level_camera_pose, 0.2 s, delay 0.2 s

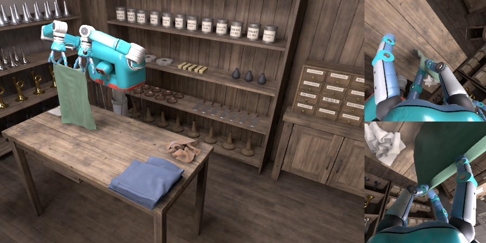R -751 541 1606, -15 95 -26, -47 -30 -83, 0, tips 0 0 122, 76 0 122, 0 13 122, -75 0 122. L -549 537 1485, -15 95 -27, -47 -31 -83, 0, tips 0 8 126, 76 0 122, 0 -5 128, -76 0 122. Base. Camera 1774, 2 50 86, 100 -3 0
R312635652485595474453470417000t500500500i500500500m500500500r500500500 L363634621485595473453469417000t500500500i500500500m500500500r500500500 B500500500

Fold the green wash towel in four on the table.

R324625655484595473453468418000t500523481i501500499m500467474 L374624625485595472453468417000t500468475m500546459
